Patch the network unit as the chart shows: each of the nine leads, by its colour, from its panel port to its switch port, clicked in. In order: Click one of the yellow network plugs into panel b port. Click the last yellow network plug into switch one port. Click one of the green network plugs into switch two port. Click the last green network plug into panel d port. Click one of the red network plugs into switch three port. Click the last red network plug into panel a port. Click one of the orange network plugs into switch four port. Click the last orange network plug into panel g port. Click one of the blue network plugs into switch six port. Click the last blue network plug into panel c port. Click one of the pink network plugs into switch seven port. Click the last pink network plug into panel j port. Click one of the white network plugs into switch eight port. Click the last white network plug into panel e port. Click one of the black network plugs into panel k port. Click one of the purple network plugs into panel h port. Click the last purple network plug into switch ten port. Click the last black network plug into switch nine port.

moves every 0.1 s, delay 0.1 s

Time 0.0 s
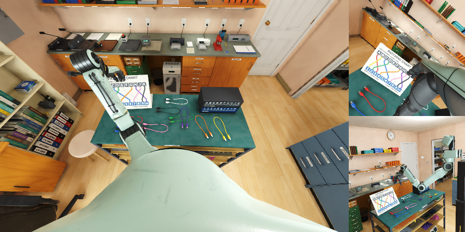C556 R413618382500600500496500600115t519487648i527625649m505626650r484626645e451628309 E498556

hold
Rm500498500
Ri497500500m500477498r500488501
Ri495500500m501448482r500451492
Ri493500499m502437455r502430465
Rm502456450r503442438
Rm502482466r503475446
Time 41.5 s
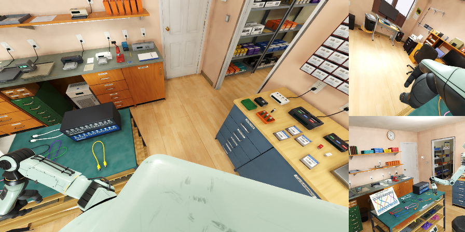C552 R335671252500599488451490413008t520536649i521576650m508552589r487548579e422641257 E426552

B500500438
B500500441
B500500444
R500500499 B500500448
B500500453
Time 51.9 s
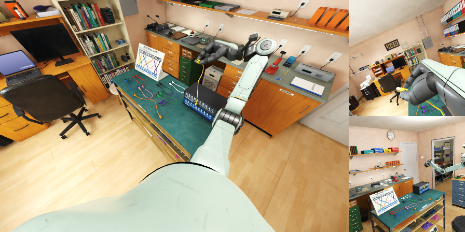C552 R533569395414545477466482592000t521542649i522568650m509553578r487551569e555603323 E515552

R521453494495505507500t501507498i501493498
R523455493495506507500t501508498i501492498
R527457493494507508500t501507498
R531459492493507510500
R537465491493509510500
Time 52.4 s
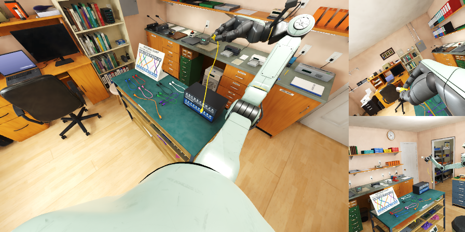C552 R547543392406530483479488597000t522542649i522568651m509553578r487551570e565589322 E515552

R542471490493510511500
R545479491492511512500t500509498i501491497m500500499
R547487491492511512500t501510497i502490496r500500499
R548494492492511512500t501511497i502489496m500501498
R549499492492512512500t501513496i502488496r500501498
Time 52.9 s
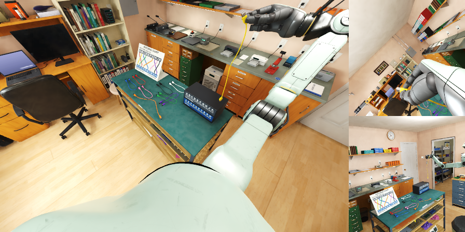C552 R571529388400508500500500600000t521542649i522568650m509553578r487551569e577581313 E515552

R548502491492512512500t501511497i502489497
R547504491492511512500t501512496i502488496
R545505490492511512500t501513496i502486495m500500499
R544505490492511512500t501512497i501487496
R543505490492511512500t501511497i501489496
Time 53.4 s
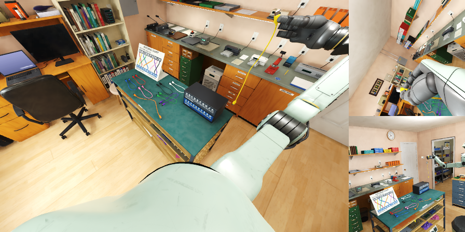C552 R597530383403487522519518596000t521542649i522568650m509554576r487552567e585582302 E515552

R542505490492511512500t501510497i501490497
R541505489492511512500t502511497i502489496
R541505489492511513500t501510497i501490497
R540506489492511513500t501511497i502489496
R540506489492511512500t501510497i502490497
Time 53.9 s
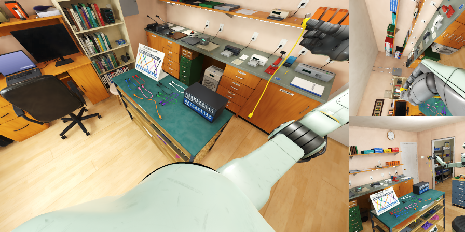C552 R622532379416470544531539587000t522542649i522568651m509554576r487552567e591583292 E515552

R540506490492511512500t501511497i502489496
R539506490492511513500t501509497i501490497
R539506489492511513500t501511497i501489496
R539506489492512512500t501512497i502488496
R539506489493512512500t501513496i502486495
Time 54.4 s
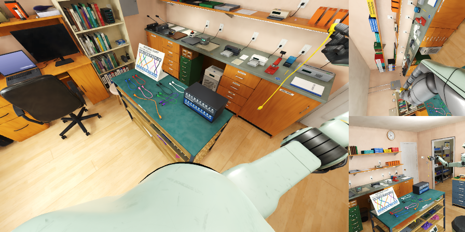C552 R645536373436460565536559572000t522542649i522568651m509554576r487552567e596580284 E515552

R537506489493512512500t502514496
R536506489492512512500
R534506490493511511500
R529504491494510510500
R523504492495508509500
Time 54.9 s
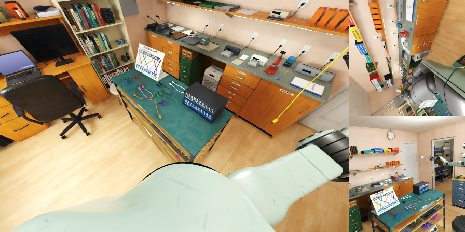C552 R666539368461458582534576555000t522542649i522568650m509554576r487552567e599574278 E515552

R517502495496506507500
R512502497497505504500t501512496i502488496
R506501498498503502500t501511497i502489497
Rt501507498i501493498
Rm500499501r500499501
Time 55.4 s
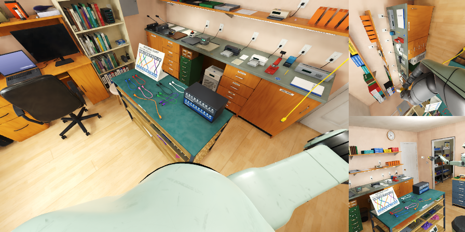C552 R674540366472460587531582548000t521542649i522568651m509554576r487552567e600570276 E515552

Ri501492497m500499502
Rr500499502
hold
hold
hold
